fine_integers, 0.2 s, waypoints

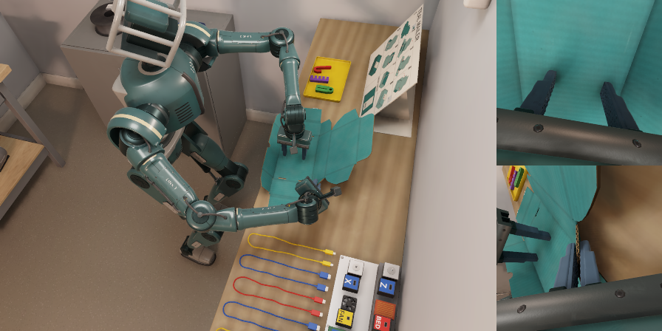R 576 -86 42, -5 82 -57, 74 -35 -58, 5. L 469 36 15, 0 0 -100, -100 -1 0, 59. Base. Camera 703 -816 1198, -26 52 -81, 94 33 -9
57622,-8553,4237,-20049,-9148,-4139,534,46918,3623,1475,-22365,22047,27,5922,0,0,0

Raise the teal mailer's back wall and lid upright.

57055,-8699,4540,-18221,-11140,-5984,682,46857,3564,79,-22290,22153,62,5954,-2,3,1
